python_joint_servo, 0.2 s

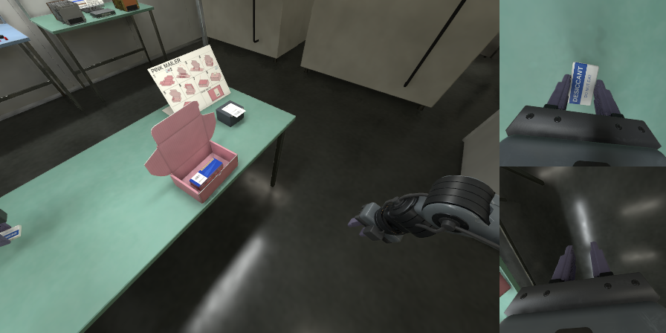R joints 107 59 -113 115 -68 -4 -1, 486 -291 143, 23 7 -97, -54 -82 -19, 30. L joints 98 76 -119 42 -76 2 10, 320 824 100, -13 23 -96, 75 66 6, 44. Torso joints 385. Base. Head 8 52. Camera 234 10 711, 61 8 -79, 14 -99 0
right.servo_j([1.873, 1.022, -1.977, 2.001, -1.183, -0.064, -0.016])
right.gripper.move(0.030)
left.servo_j([1.712, 1.326, -2.075, 0.739, -1.326, 0.027, 0.173])
left.gripper.move(0.044)
torso.move(0.385)
base.move(0.000, 0.000, 0.000)
head.move(0.138, 0.909)

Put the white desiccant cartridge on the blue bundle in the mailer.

right.servo_j([1.874, 1.023, -1.977, 2.001, -1.184, -0.064, -0.016])
left.servo_j([1.807, 1.335, -2.054, 0.731, -1.418, -0.042, 0.133])
left.gripper.move(0.040)
